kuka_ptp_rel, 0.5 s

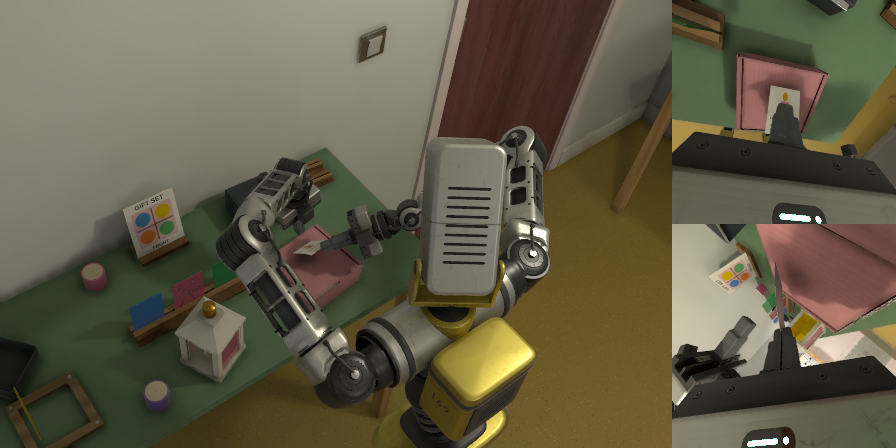R joints 103 47 -134 121 -63 -14 87, 432 -39 146, 40 83 -39, -61 -8 -79, 0. L joints 114 8 -123 77 -53 61 61, 495 -6 171, 2 -16 -99, 11 -98 16, 0. Torso joints 453. Base. Camera -432 717 1592, 48 -43 -76, -60 -80 7

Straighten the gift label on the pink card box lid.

R: PTP_REL {A1 -7.84, A2 2.08, A3 6.31, A4 -1.99, A5 -3.08, A6 3.35, A7 -2.01}
R: GRIP(0.9)
L: PTP_REL {A1 -1.36, A2 -2.46, A3 -1.11, A4 -1.92, A5 -0.50, A6 0.65, A7 0.83}
SET_torso({t1 0.8})
